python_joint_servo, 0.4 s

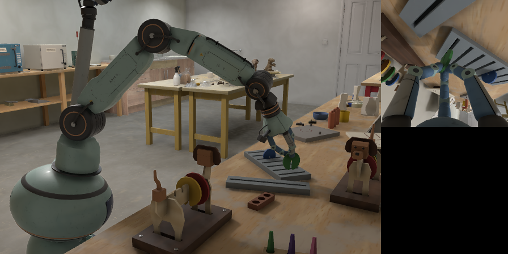R joints 19 27 83 25 37 -131, 624 -168 93, 46 5 -89, -11 99 0, 0, tips 0 -12 146, 4 4 145, -6 4 145. Torso joints 159. Base. Camera 140 -1240 452, 14 96 -23, 99 -15 0
arm.servo_j([0.338, 0.471, 1.446, 0.430, 0.641, -2.289])
arm.gripper.move(0.000)
arm.move_thumb(0.000, -0.012, 0.146)
arm.move_index(0.004, 0.004, 0.145)
arm.move_middle(-0.006, 0.004, 0.145)
torso.move(0.159)
base.move(0.000, 0.000, 0.000)

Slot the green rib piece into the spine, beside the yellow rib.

arm.servo_j([0.419, 0.310, 1.586, 0.341, 0.655, -2.169])
arm.gripper.move(0.029)
arm.move_thumb(0.000, 0.014, 0.129)
arm.move_index(-0.024, -0.014, 0.118)
arm.move_middle(0.022, -0.013, 0.119)
